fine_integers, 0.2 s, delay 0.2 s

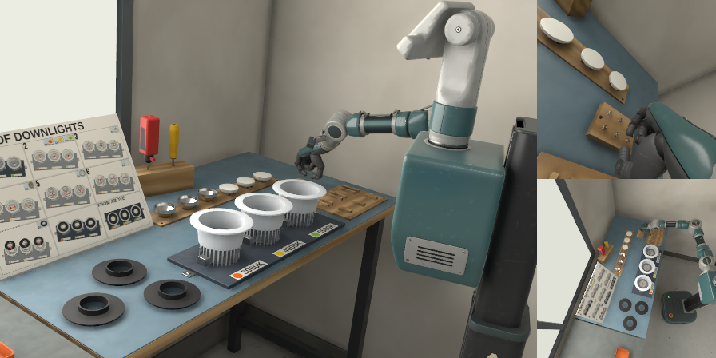R 466 -661 41, -8 -15 -99, 90 -43 -1, 7, tips 17 31 107, 18 63 108, 7 43 74, -10 40 66, -22 39 59. Base. Camera 1 1110 664, 30 -89 -33, -93 -35 9
46598,-66093,4143,25749,16346,-2245,747,1747,3093,10658,1789,6337,10801,654,4342,7448,-966,4035,6557,-2154,3902,5922,0,0,0

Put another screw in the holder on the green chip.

47316,-69604,2324,26200,15739,-2077,775,1751,3127,10661,1789,6335,10795,652,4348,7420,-972,4084,6531,-2135,3903,5927,-1,2,3
